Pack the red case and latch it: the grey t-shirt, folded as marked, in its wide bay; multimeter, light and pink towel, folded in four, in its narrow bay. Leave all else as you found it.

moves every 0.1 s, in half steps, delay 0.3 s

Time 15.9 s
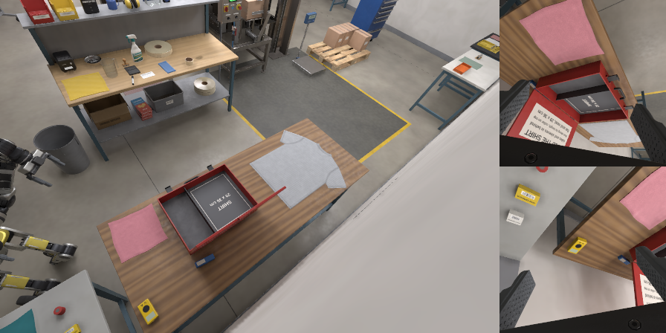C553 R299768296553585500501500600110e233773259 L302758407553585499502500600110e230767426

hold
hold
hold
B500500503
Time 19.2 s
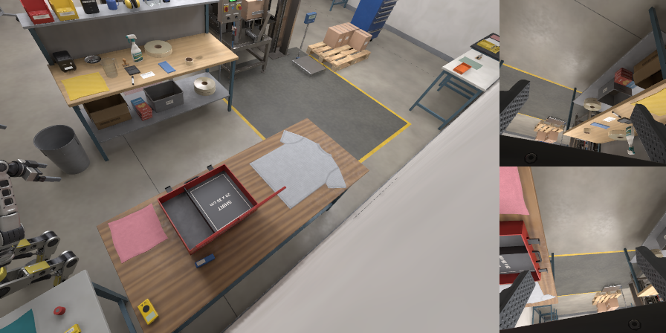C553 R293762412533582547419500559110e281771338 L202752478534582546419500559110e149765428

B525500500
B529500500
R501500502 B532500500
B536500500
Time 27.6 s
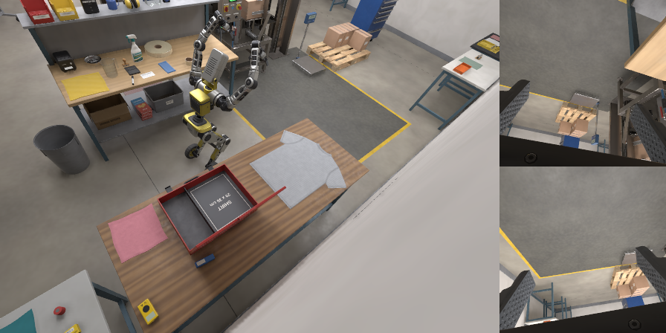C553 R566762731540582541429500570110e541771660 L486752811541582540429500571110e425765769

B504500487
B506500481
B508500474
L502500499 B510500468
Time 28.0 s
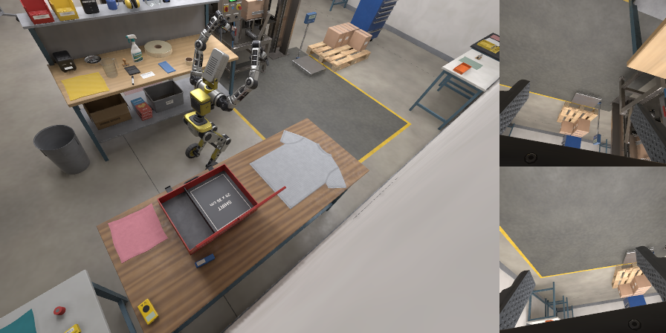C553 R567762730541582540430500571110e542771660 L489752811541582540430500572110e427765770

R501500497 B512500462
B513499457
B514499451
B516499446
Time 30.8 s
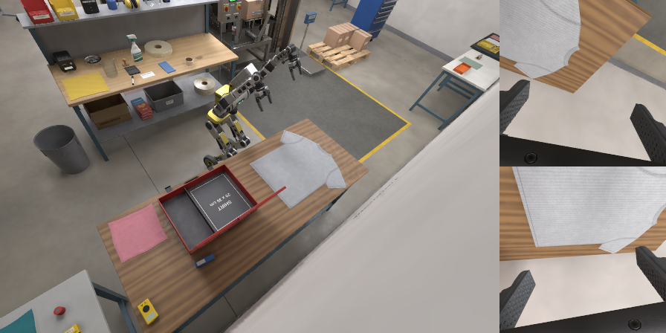C553 R567762578546582466560499580110e494771592 L634752668546582466560500580110e583765725

B512500461
R503500501 B510500467
L501500502 B508500473
B506500478
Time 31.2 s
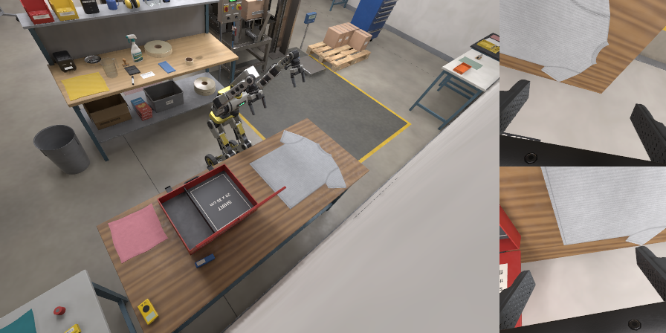C553 R554762566541582460571499571110e484771591 L634752645540582459571500570110e593765708

B504500485
R503500501 L501500502 B502500492
hold
hold
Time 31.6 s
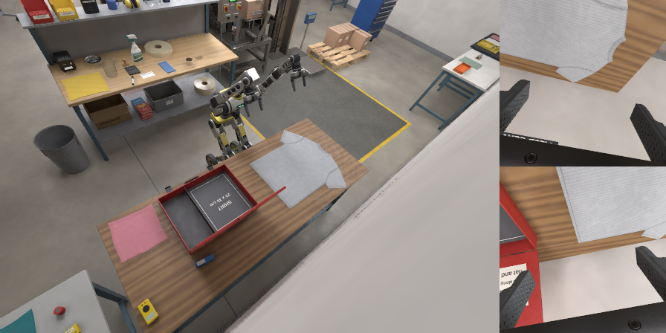C553 R547762561537582456576499565110e479771590 L633752633537582456577500564110e597765698

hold
hold
R497516503506502504500 L496522506504498505500
R494534507512504508500 L492546512510496509500
R492548507516508513500 L489564515513494512500
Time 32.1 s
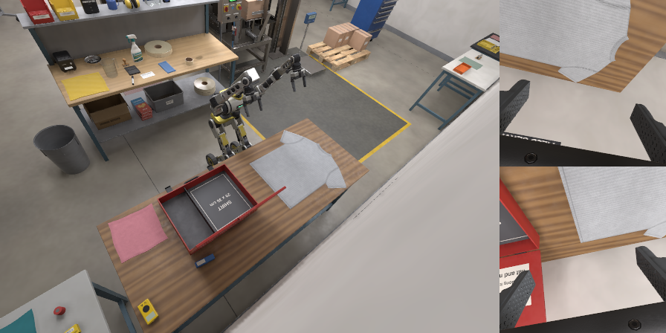C553 R547762560537582456577500564110e478771591 L633752632536582456577500564110e598765697

R489556511519508516500e493506494 L483576517517492515500
R488562513523508514500e490504496 L482582520517492517500
R486564514524510516500e490504496 L483586522517492517500
R487562512522510517500e493504494 L483584522517492517500
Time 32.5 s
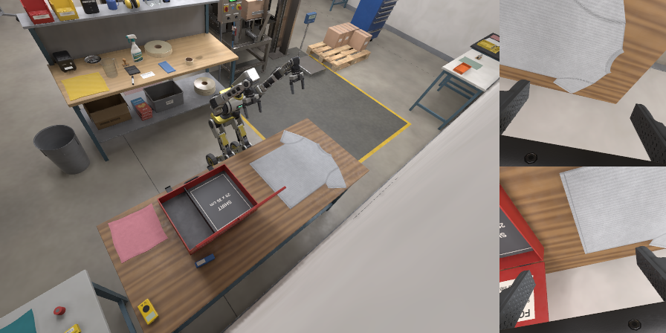C553 R546767561533586460578499562110e478772589 L632759634534585461576500565110e602767702

R488556513521508515500e494502496 L485578521517492517500
R489548511518506512500e496504495 L485564517515492516500
R492538507515506509500 L488550513512494513500
R496522506509502507500 L492528507
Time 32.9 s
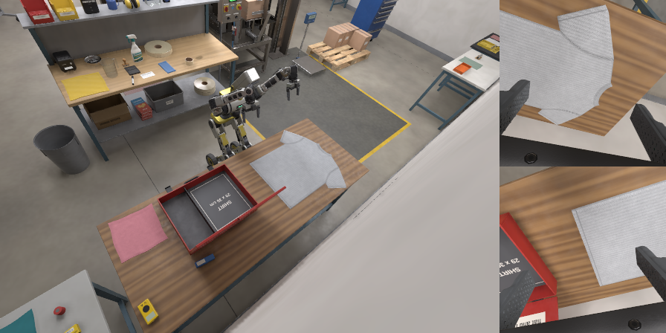C553 R543783564517595475583499555110e476773588 L628780638524594476571500571110e610772709

R499506503503500503500 L497510503
hold
hold
R510532481504516499492 L510530492502486506492
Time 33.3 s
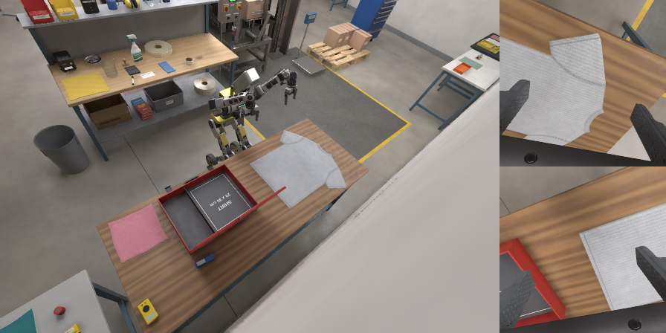C553 R541791566509599485585500552110e476775586 L625791641517597485567500574110e613776711

R519562462508530499485 L519562484502472510485e513514495
R524574454509534501500 L524574480503468512500e517518495
R522570459508534499493 L521570483503468512493e519518493
R521568461508534499500 L520568485502468510500e516518491
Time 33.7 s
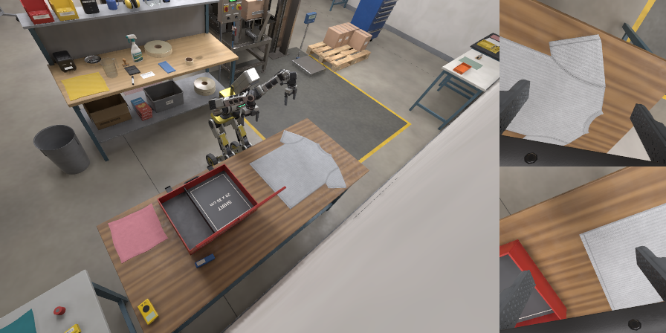C553 R542793565509599486588499548102e476775585 L626793641516598486564501576107e614776711

R520568459506532500493 L517566484501470508493
R520564464506532500500 L518564486503470507500
R518562465506532500494 L518562486503470507494
R516562465505530502500e522518489 L516560487503472507500
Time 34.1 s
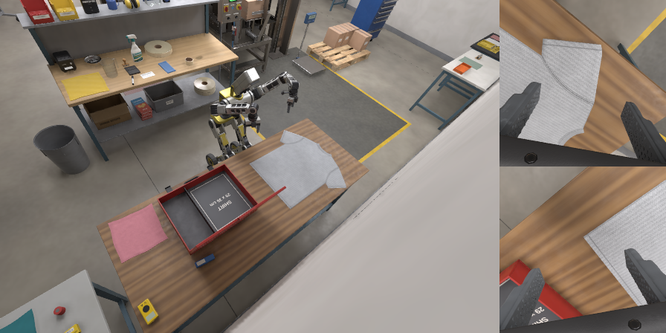C553 R547809555506599491597497523088e480781580 L631809637510599491543504590088e618780709

R517560467505530502495 L514560488503472507495
R517556472504530500500 L513558488502472506500
R515558472504528500496 L513558490502474506496
R513556473503528501500 L511554491502474506500
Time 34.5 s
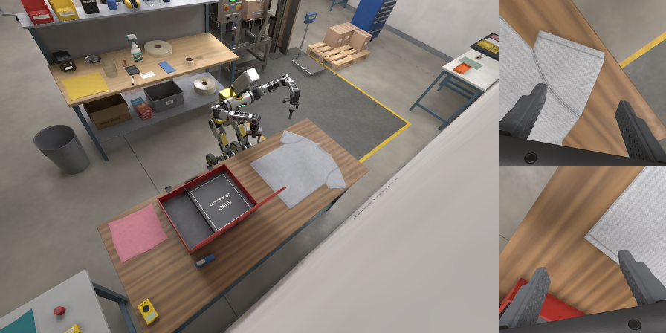C553 R551824547503600495600497499075e484786577 L635823634506600495522503598075e621784706

R514554475503528501496 L511552491501474504496
R513552478503526501500 L510552492501474504500
R511550478502526499497 L507552495501474504497
R510548481500526500500 L507548495501474502500
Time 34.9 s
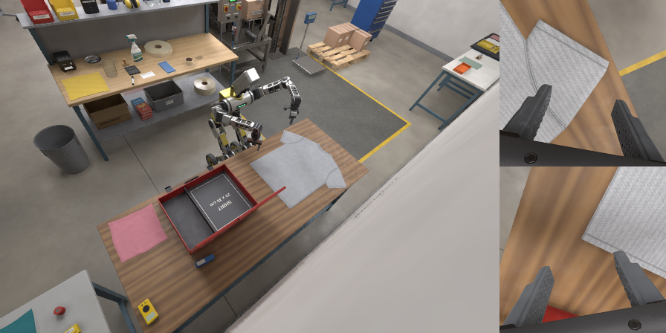C553 R554836541501600498597498477066e490792574 L637836632502600498501502600066e624788704

R509548484500524500497 L505546496501476502497e515526494
R507546486502524499500 L503546497501476502500e514526497
R506546489502524499500 L502546499500476500500e510520498
R506542489500524500500 L500542500500478500500e511522500
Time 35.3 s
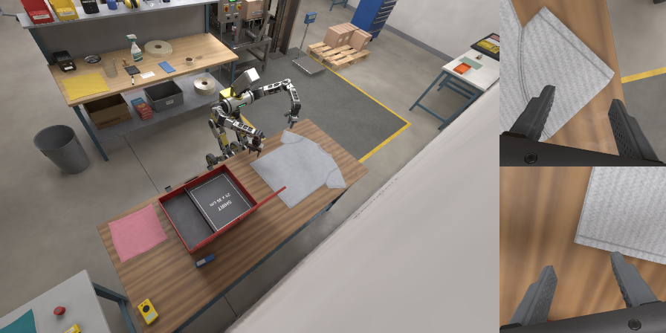C553 R557848536500600499590499457059e494797572 L639847630500600499480501598059e626792702

R506540489500522500496 L500542500500478500496e513526499
R505540491500522500500 L500540500500478500500e511522500
R503540492500522500500 L500538500500480500500
R504536494500520500500 L500536500500480500500
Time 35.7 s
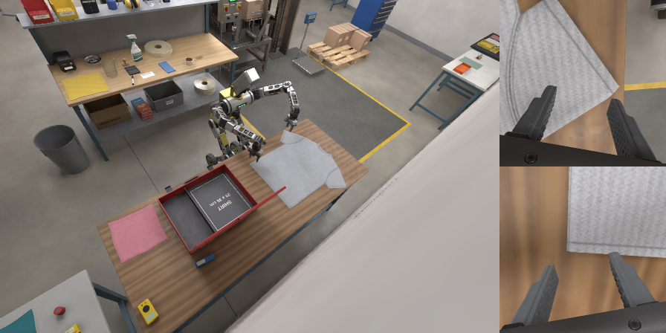C553 R558858534500600500581500441056e496802571 L640857630499600500463500593056e629798701

R504534494500518500500 L500536500500480500500
R502534495498518501500 L500532500500482500500
R501530497498518501497 L500528500500484500497
R502518499500510500500 L500518500500490500497
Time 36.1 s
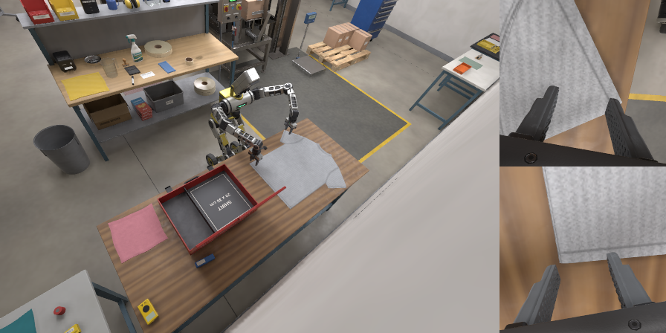C553 R559866532500600500570500429052e498806570 L640866630499600500448500586052e630802701

hold
hold
hold
hold
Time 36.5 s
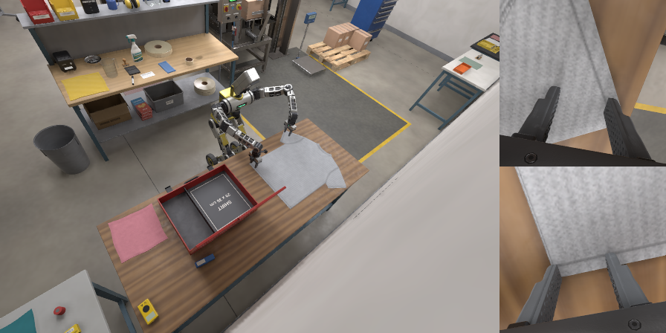C553 R560872531500600500561500421049e499809569 L640872630499600500439499579049e631803700

hold
R501502502 L500504500
R502508506 L499508503
R503512507 L497508503499498498500
R504512505502500499500 L499508503
R503510503 L500508500
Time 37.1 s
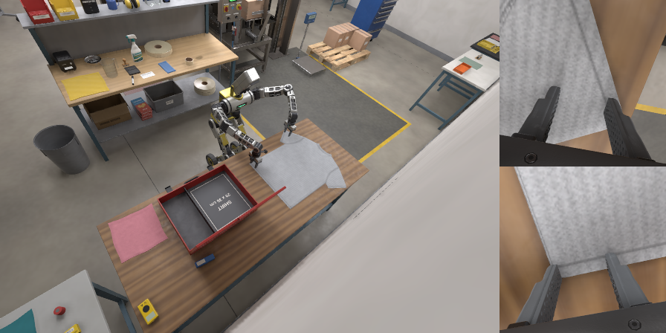C553 R560873531500600500562500421049e499809569 L640873630499600500439500579049e631804700

R503508501 L500508500
R500504500 L500506500
R500502500 L500508500
R500504500 L500508500
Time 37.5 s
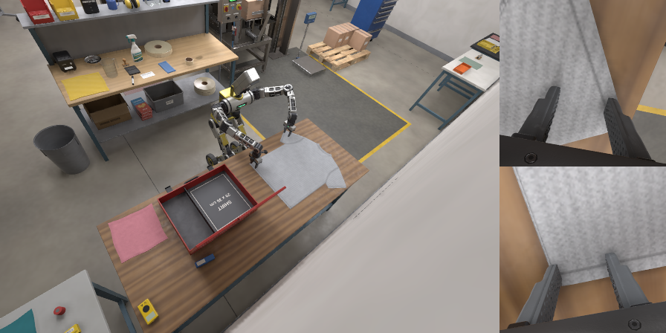C553 R561875532500600500562500421049e499810569 L639874630500600500438500579049e631804701

R500506500 L500508500
L500510500
R500506500
hold
hold
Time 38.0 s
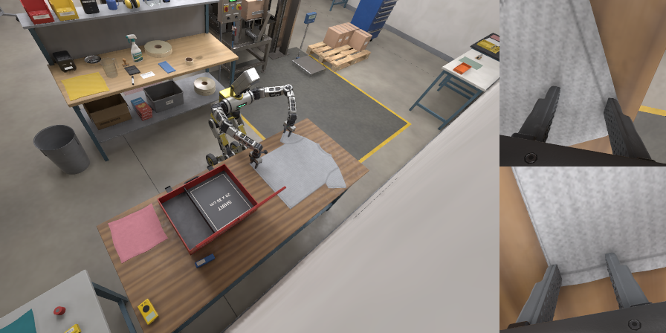C553 R561875532500600500562500421049e499810569 L639875630500600499438501579049e632805700

L500508500
R500506500500500500494 L500508500500500500494
hold
R498508501
hold
R500508500501500502496 L501506502500500500495
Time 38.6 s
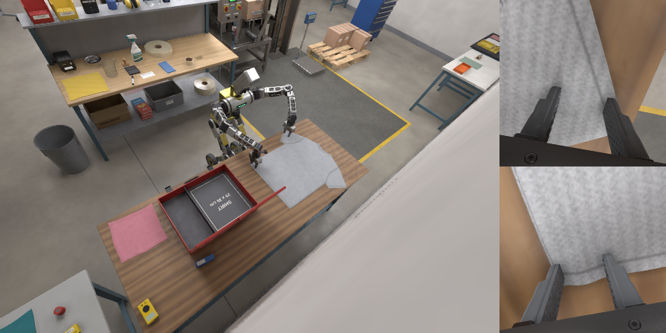C553 R561876532501600500562499421043e499810569 L639876630500600500438500579043e632805700

hold
L500508500
hold
R498508501501500502494 L500508500502500499495
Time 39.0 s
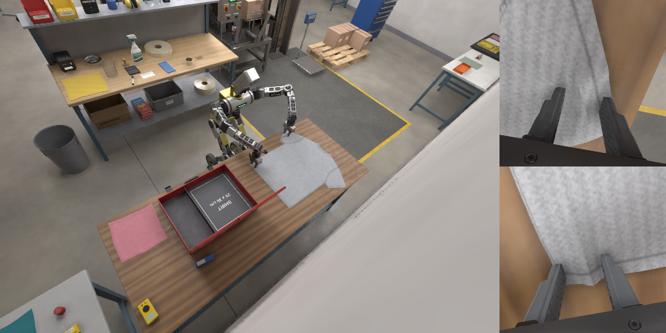C553 R561876532501600500561499421039e499810569 L639875630500600499438500579038e632805700

hold
hold
hold
R500508500503500501495 L501508502500500500495
hold
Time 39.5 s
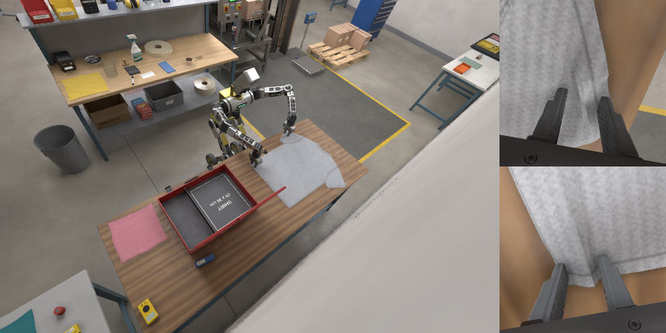C553 R561876532500600499561499421034e499810569 L639876630500600500438500579033e632805700

hold
R498510501500500500500
R498510501500500500495 L502508499500500500494
hold
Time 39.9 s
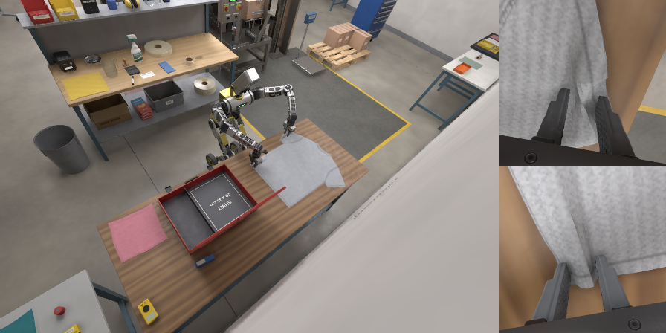C553 R561876532500600500561500421029e499810569 L639876630500600500438501579029e632805700

R500508500
L501510502
R500510500501500502495 L501510502500500500495
hold
L502508499
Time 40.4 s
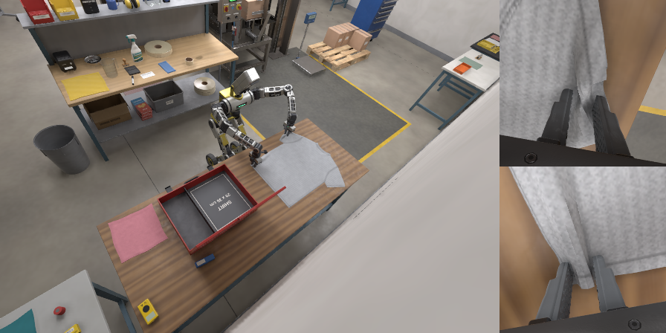C553 R561876532501600500561499421024e499810569 L639876630500600500438501579023e632805700

hold
R498510501503500501494 L502508499503500501495
hold
L500508500500500500500
hold
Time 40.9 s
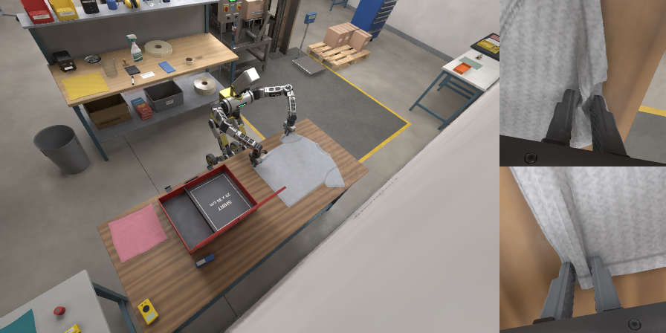C553 R561876532501600499561499421019e499810569 L639876630500600499438501579018e632805700

R498510501501500502496 L501508502500500500496
hold
hold
hold
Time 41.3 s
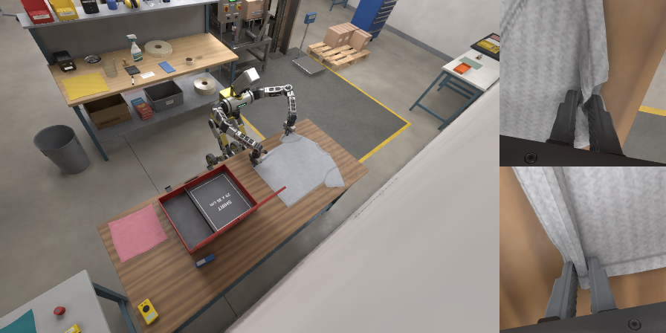C553 R561876532501600500561499421014e499810569 L639876630500600500438500579013e632805700

R498510501501500502497 L500508500502500499496
R498510501501500502497
L500510500500500500503
L501508502
L501508502501500502495
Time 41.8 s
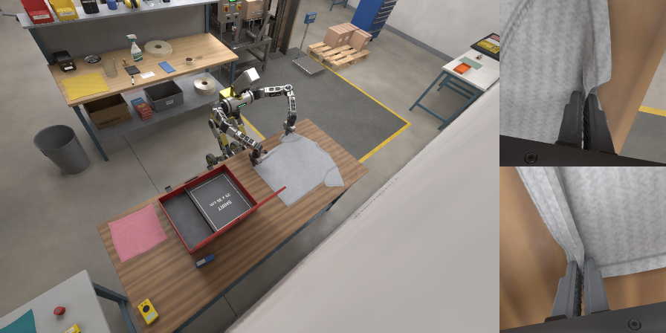C553 R561876532501600500561499421005e499810569 L639876630500600500438501579004e632805700

hold
hold
hold
hold
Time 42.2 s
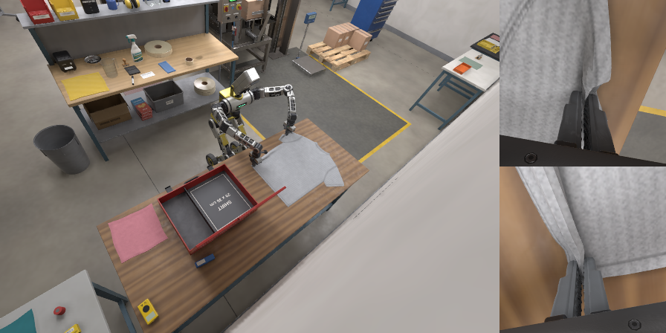C553 R561876532501600500561499421005e499810569 L639876630500600499438501579003e632805701

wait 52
R498508501 L501502502502502499500
R497502503501498502500 L499496503
R495500504 L495492504
R494496507 L494488507503500501500
R491494510503500501500 L493486509
R488494513 L490488513
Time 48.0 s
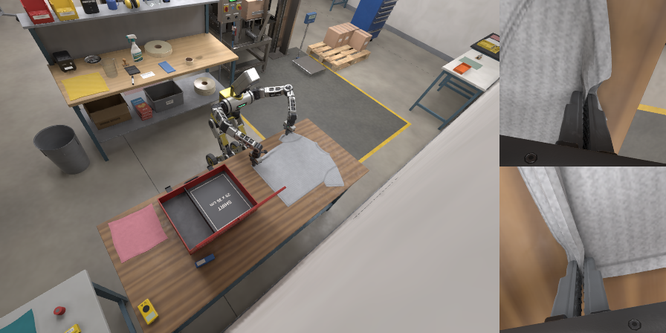C553 R561875533500600500562500421005e499809569 L639875631500600500439500579003e632805701

R484494519500500500500 L486488519
R480494525 L482488525
R476494531 L479490528
R473496535 L476490531e503512535
